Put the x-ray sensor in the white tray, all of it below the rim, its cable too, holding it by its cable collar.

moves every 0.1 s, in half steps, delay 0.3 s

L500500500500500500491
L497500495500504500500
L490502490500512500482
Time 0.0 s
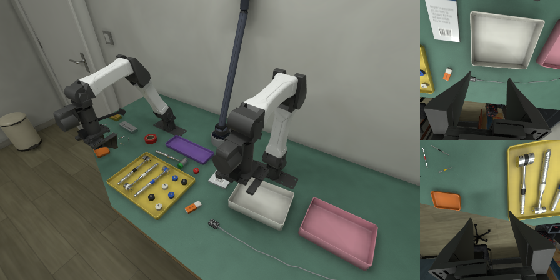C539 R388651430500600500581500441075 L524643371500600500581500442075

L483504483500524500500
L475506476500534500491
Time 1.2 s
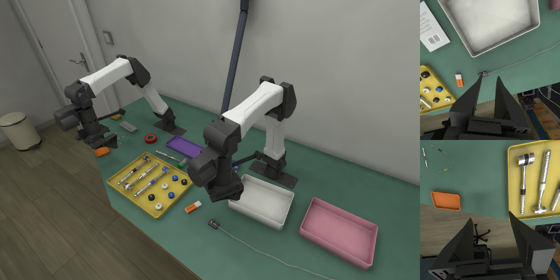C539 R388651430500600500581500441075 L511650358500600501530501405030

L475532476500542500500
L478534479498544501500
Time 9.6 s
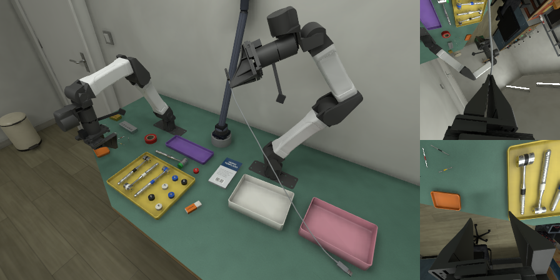C539 R388651430500600500581500441075 L502571409406534508472441424004

L416462540514508512500
L416466537514506512500
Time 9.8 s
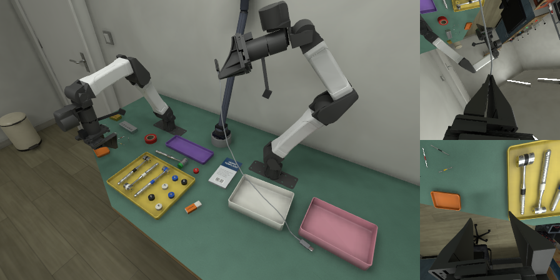C539 R388651430500600500581500441075 L497568412405530511473442423004

L422468536514506512500
L426472533513504511500
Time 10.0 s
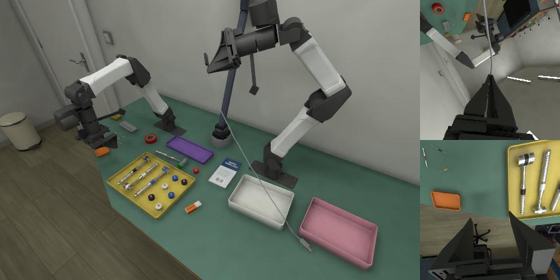C539 R388651430500600500581500441075 L489565415404526514474444421004

L428474529511504509500
L427474525511502509500
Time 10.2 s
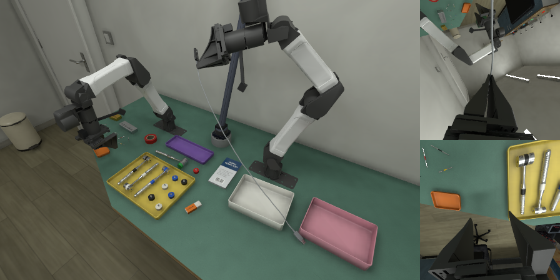C539 R388651430500600500581500441075 L481562418404522516474447419004

L430474525511502509500
L442476522509502509500
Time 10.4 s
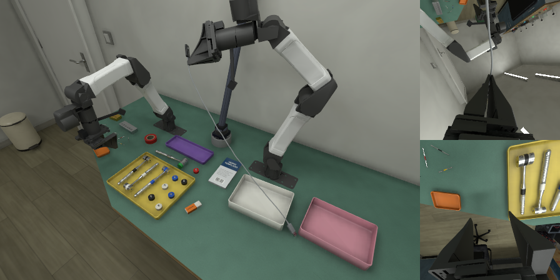C539 R388651430500600500581500441075 L475560421403519517475449418004

L457482516507502507500
L475488510
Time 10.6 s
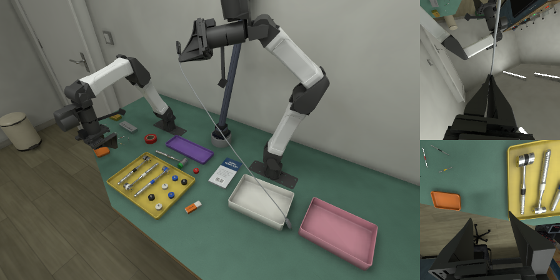C539 R388651430500600500581500441075 L468558423403517518476451416004

hold
hold
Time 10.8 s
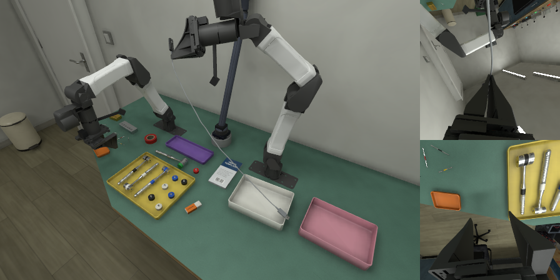C539 R388651430500600500581500441075 L464557424403515518477452415004

hold
hold
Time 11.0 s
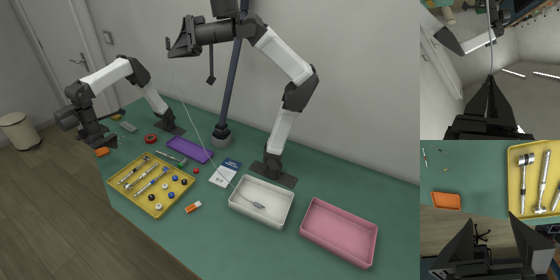C539 R388651430500600500581500441075 L463557424403514519477452415004

hold
L511486492502498506500
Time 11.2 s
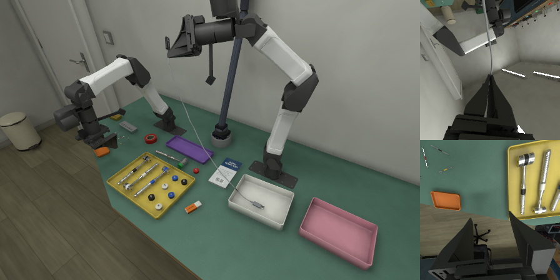C539 R388651430500600500581500441075 L463557424403514519477452415004

L529478479503496510500
L558464461503492515500
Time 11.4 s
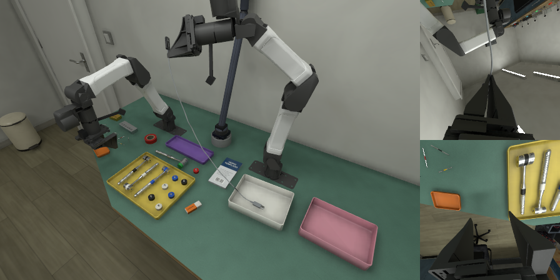C539 R388651430500600500581500441075 L463557424403514519477452415004

L581454445504486519500
L592448437503482522500
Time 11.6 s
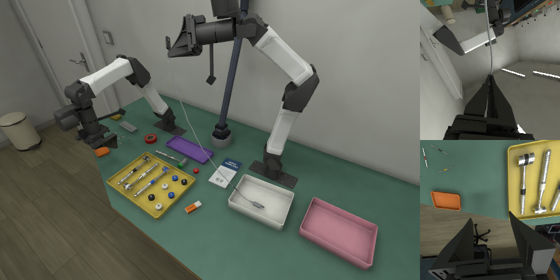C539 R388651430500600500581500441075 L466555422402511517480452415004

L596448434503480522500
L596450432502476520500
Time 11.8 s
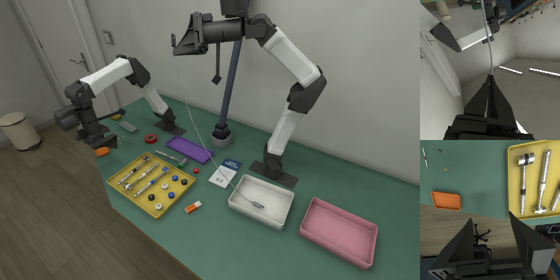C539 R388651430500600500581500441075 L472551418401507514485452414004

L600454427501470519500
L602462425500466517500
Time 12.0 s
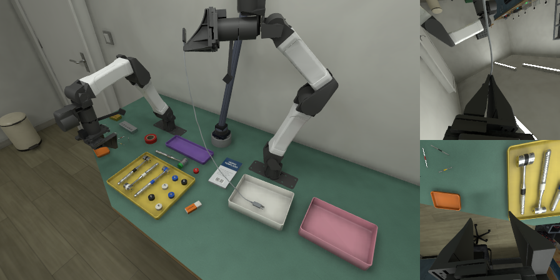C539 R388651430500600500581500441075 L483546410400498506496452412004

L601466428499462516500
L595472430499458513500
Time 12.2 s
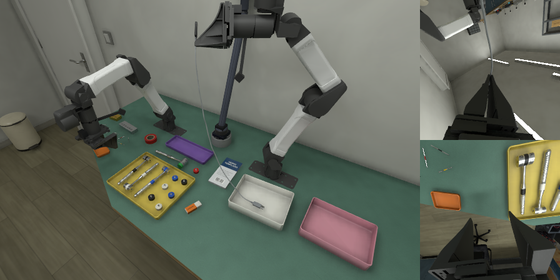C539 R388651430500600500581500441075 L490542405400493499504452412004

L592478432498454511500
L577486433497454507500
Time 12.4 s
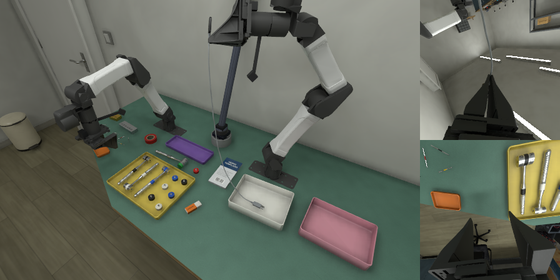C539 R388651430500600500581500441075 L499539399401488489516453413004

L570490433498454504500
L563490436497454502500
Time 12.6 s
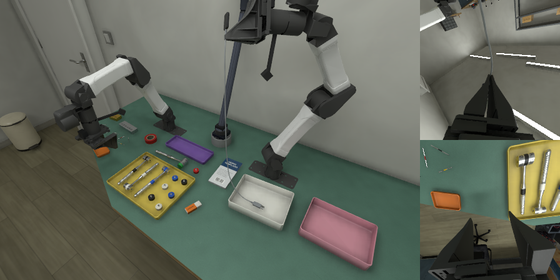C539 R388651430500600500581500441075 L507537393404484475530454416004

L556492441498456501500
L554496442500456503500
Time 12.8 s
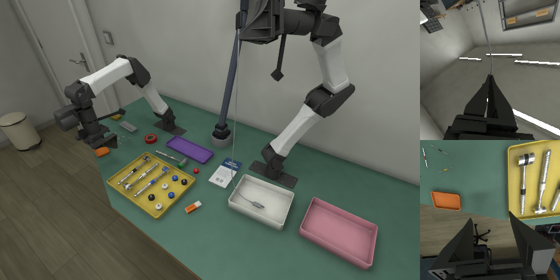C539 R388651430500600500581500441075 L514536386410482461542453422004

L554498445500458503500
L546498458500466503500
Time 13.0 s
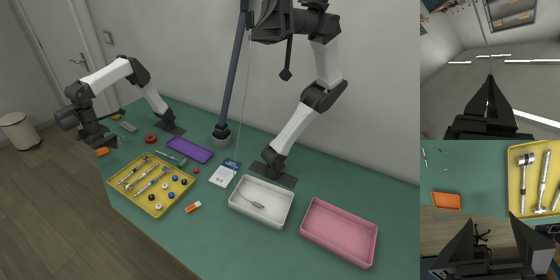C539 R388651430500600500581500441075 L519535381416481449553453430004

L535496470500476503500
L518496484500488503500
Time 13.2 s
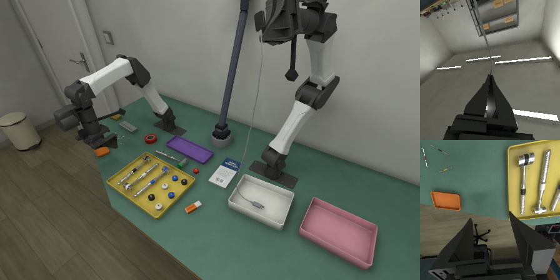C539 R388651430500600500581500441075 L524535375425481437563453438004

hold
hold
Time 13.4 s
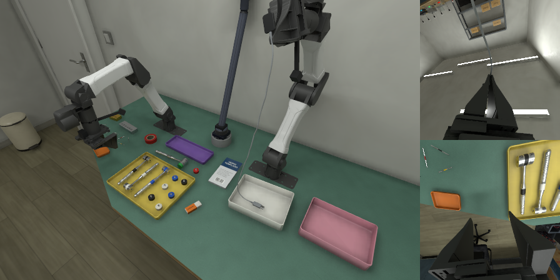C539 R388651430500600500581500441075 L528535372431481430569453445004

hold
hold
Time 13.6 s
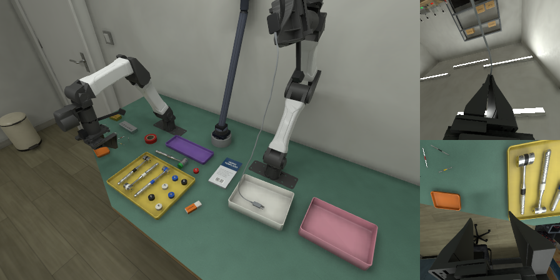C539 R388651430500600500581500441075 L529535371433481428571453447004

hold
hold
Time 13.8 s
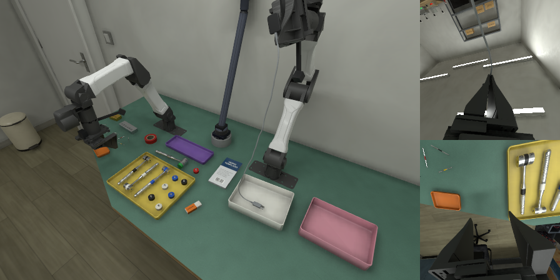C539 R388651430500600500581500441075 L529535371433481428571453447004

hold
hold
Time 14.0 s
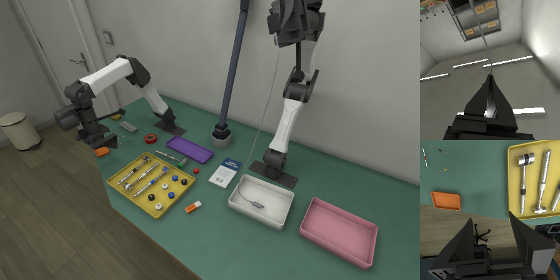C539 R388651430500600500581500441075 L529535371433481428571453447004

hold
hold
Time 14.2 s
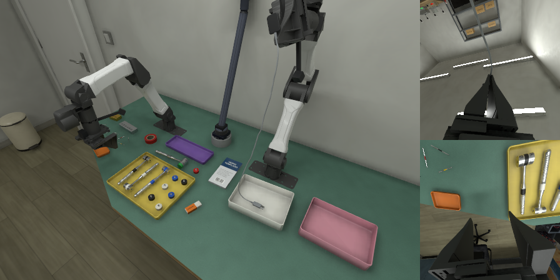C539 R388651430500600500581500441075 L529535371433481428571453447004

hold
L514504492503492500500
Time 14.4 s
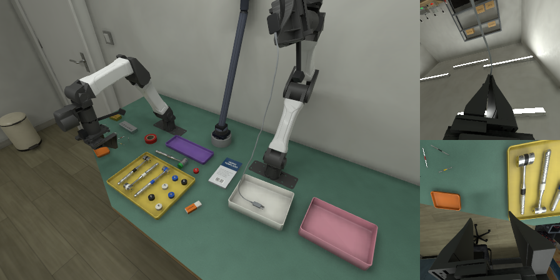C539 R388651430500600500581500441075 L529535371433481428571453447004

L532514482507480500500
L546522475512470499500
L552528473513466498500
